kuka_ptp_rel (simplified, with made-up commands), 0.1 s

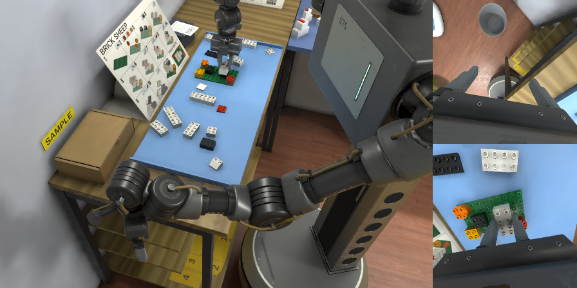R joints 85 88 -119 115 -59 -14 52, 285 -542 63, 0 0 -100, -88 47 0, 30. L joints 42 -9 1 69 -18 -113 22, 638 162 112, 0 0 -100, 0 -100 0, 110. Torso joints 804. Base. Camera 562 614 927, -14 -65 -75, -98 18 3

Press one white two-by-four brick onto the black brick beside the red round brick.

R: GRIP(0.2)
L: PTP_REL {A1 0.03, A2 0.01, A3 0.00, A4 -0.09, A5 0.01, A6 0.05, A7 0.00}
